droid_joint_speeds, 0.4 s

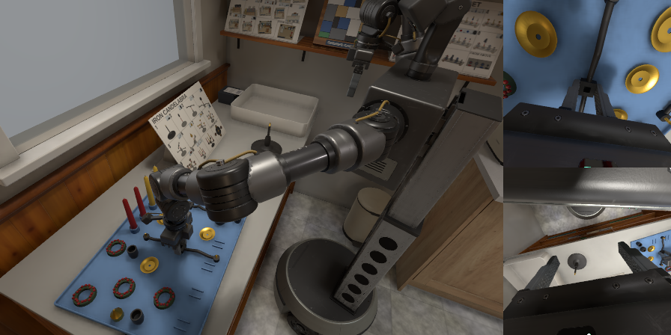R joints 154 3 -84 124 -46 53 -138, 210 15 462, 0 0 -100, -26 97 0, 110. L joints 86 70 -117 82 -59 2 -55, 425 601 20, 0 0 -100, 38 -93 0, 28. Torso joints 764. Base. Camera 0 866 766, 43 -64 -64, -79 -61 8

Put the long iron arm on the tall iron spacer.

[0.00, 0.01, 0.00, 0.01, 0.00, 0.00, 0.00, 0.00, 0.18, 0.02, 0.08, 0.31, -0.24, -0.10, 0.00, 0.84, 0.000, 0.000, 0.000, 0.000]
